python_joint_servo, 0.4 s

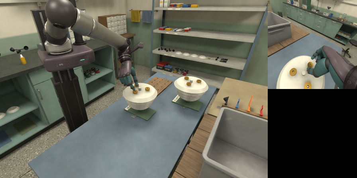R joints 3 71 65 114 66 -93 -4, 468 238 191, 37 22 -90, 57 -82 3, 20, tips 15 22 124, 15 71 126, 7 43 74, -10 40 66, -21 38 59. Torso joints 833. Base. Camera 1017 -152 577, -70 49 -51, 59 81 -3
arm.servo_j([0.051, 1.234, 1.131, 1.992, 1.160, -1.624, -0.066])
arm.gripper.move(0.020)
arm.move_thumb(0.015, 0.022, 0.124)
arm.move_index(0.015, 0.071, 0.126)
arm.move_middle(0.007, 0.043, 0.074)
arm.move_ring(-0.010, 0.040, 0.066)
arm.move_little(-0.021, 0.038, 0.059)
torso.move(0.833)
base.move(0.000, 0.000, 0.000)

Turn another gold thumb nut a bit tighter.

arm.servo_j([0.261, 1.145, 1.124, 2.180, 0.869, -1.257, -0.396])
arm.move_index(0.016, 0.071, 0.126)
torso.move(0.832)
